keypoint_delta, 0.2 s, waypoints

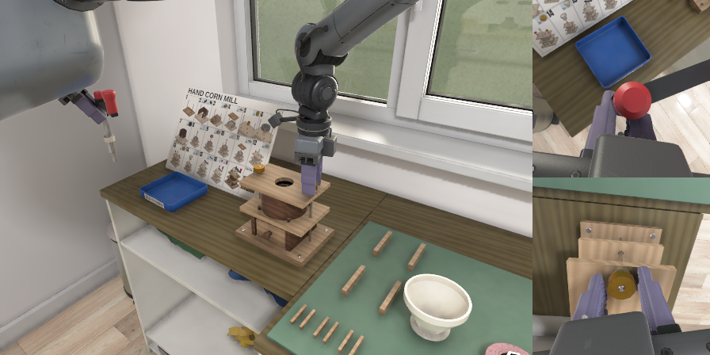R 86 413 707, 0 100 0, -37 0 -93, 34. L -438 323 929, 57 82 7, 12 0 -99, 15. Base. Camera 1366, -1 49 87, 100 3 0

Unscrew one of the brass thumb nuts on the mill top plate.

R501500500516500482481499518 L499499500500499515503499486 B500500500
